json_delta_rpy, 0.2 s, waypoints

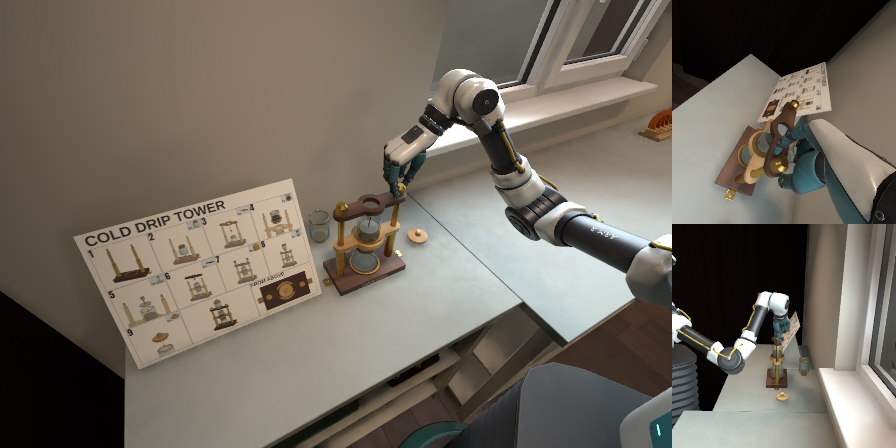R 491 -355 252, 0 0 -100, 67 74 0, 10, tips 2 29 125, 28 64 126, 6 45 70, -10 41 63, -21 41 56. Base. Camera 369 201 662, 33 -64 -69, -89 -46 1

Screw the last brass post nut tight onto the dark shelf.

{"arm": {"position": {"x": 0.1, "y": 0.1, "z": 0.1}, "grip": 0.00, "thumb": {"thumb_x": 1.9, "thumb_y": 9.1, "thumb_z": -1.1}, "index": {"index_x": -0.8, "index_y": -8.9, "index_z": -1.6}, "middle": {"middle_x": 0.0, "middle_y": 0.0, "middle_z": -0.8}, "ring": {"ring_x": -0.1, "ring_y": 0.0, "ring_z": -0.7}, "little": {"little_x": 0.0, "little_y": 0.0, "little_z": -0.4}}, "base": {"forward": 0.2, "left": -0.1, "turn_left": 0.0}}
